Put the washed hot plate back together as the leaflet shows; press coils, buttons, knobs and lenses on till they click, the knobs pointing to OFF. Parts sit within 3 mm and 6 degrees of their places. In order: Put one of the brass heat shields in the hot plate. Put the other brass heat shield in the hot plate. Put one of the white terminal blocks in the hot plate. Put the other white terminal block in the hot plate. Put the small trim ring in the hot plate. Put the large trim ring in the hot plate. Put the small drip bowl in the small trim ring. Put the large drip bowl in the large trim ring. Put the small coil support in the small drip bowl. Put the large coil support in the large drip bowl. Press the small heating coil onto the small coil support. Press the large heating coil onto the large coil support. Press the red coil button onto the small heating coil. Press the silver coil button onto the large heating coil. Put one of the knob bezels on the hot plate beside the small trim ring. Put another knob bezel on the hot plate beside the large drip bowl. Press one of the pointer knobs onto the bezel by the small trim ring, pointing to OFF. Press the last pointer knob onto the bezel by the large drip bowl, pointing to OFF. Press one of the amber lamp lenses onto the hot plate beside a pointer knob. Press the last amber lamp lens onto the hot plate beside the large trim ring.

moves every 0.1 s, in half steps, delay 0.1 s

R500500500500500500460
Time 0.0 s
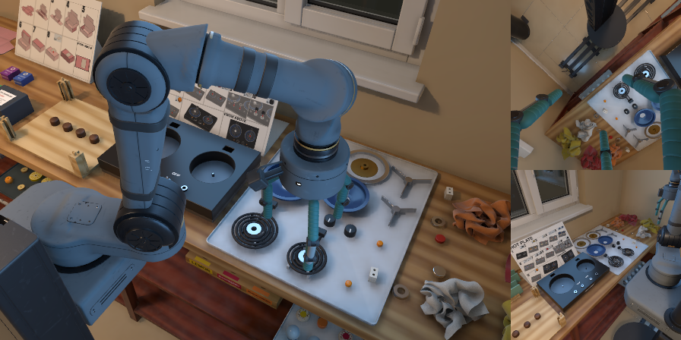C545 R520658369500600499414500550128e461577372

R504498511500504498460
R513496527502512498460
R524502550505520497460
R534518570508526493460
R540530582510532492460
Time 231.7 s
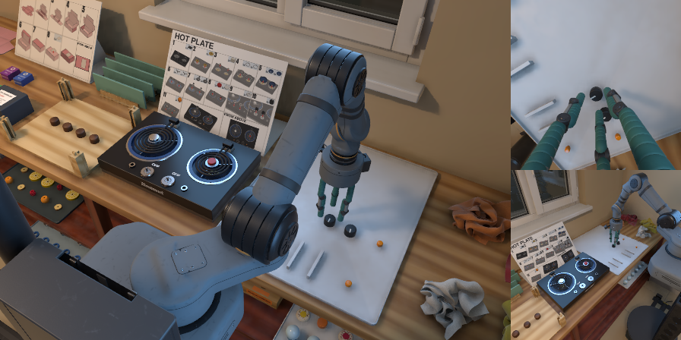C545 R551732444500600501526500596046e533608417

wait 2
R500510500
R500518500498500500500
R500522500
R502522502
R502522500
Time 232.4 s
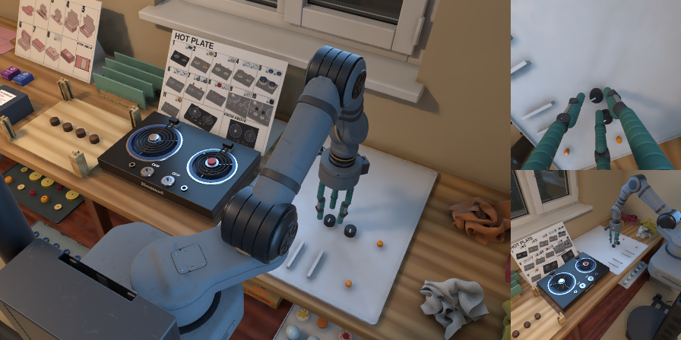C545 R551735444500600499526501596046e534612419

R500522500500500498475
R500516500
hold
R500500500
hold
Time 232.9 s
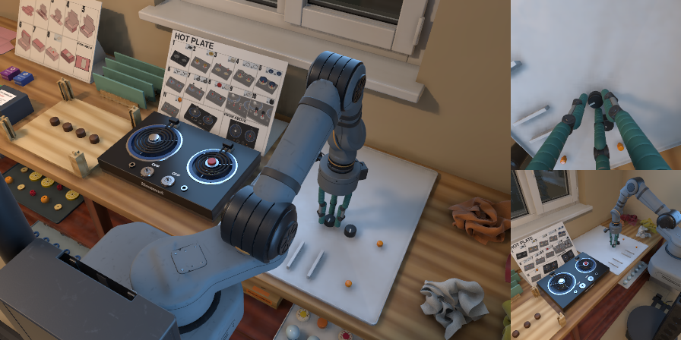C545 R551739444500600500526500596031e535614421

hold
hold
R492488500500490500500
R483476503500478500500
R470472506500470500500
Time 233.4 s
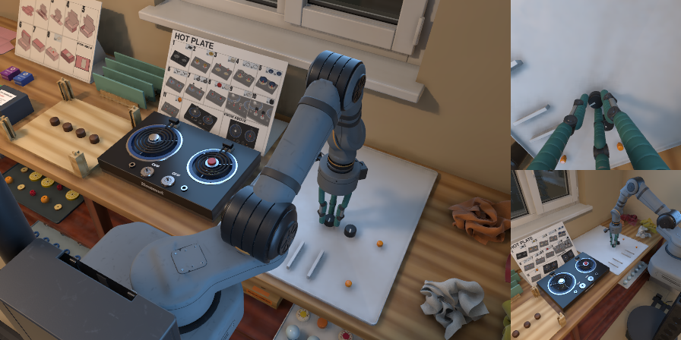C545 R550738444501600500521500598030e533611420

R461476508500466502500
R457478511500464502500
R455480511500464502500
R453482511500464500500
R455484509498464500500
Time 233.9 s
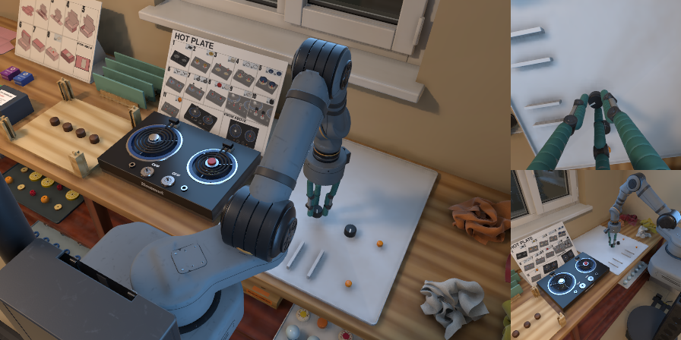C545 R539731447500600500488500599030e525606421

R455486511498464500500
R453486511500464502500
R453486511500464502500
R453486509500464502500
R455488511500464500500
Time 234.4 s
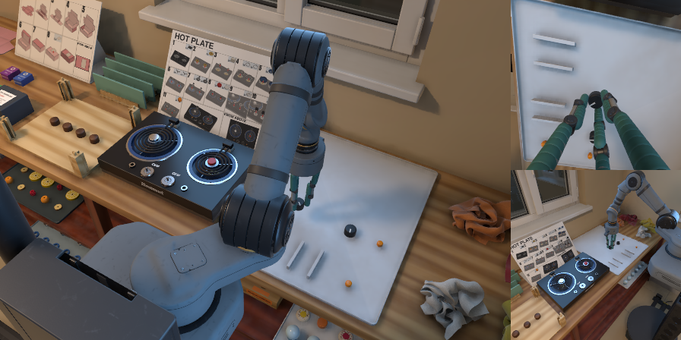C545 R527727450500600500455501589030e516602422

R452488513500462500500
R453488511500464502500
R453488511500464502500
R453488511500464502500
R451490510500464500500
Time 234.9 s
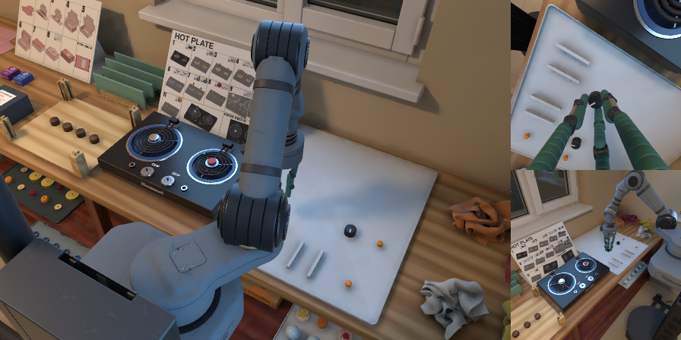C545 R515724453500600500430500571030e509599423

R453490511500464500500
R453490511500464500500
R453490511500464502500
R451490510500462502500
R453490511500464500500
